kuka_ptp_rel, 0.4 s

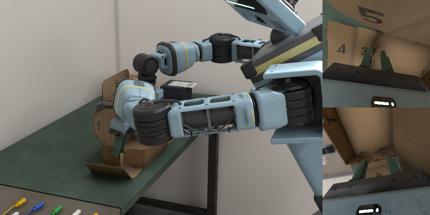R joints 123 22 -96 74 93 -85 -38, 606 -125 76, 0 0 -100, 100 0 0, 53. L joints 112 23 -85 85 68 -84 62, 612 99 52, 25 0 -97, -1 -100 -1, 26. Torso joints 337. Base. Camera -56 1475 680, 34 -89 -30, -94 -35 -1

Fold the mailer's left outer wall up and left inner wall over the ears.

L: PTP_REL {A1 -0.11, A2 14.12, A3 7.43, A4 6.96, A5 10.93, A6 2.24, A7 -9.54}
L: GRIP(0.1)
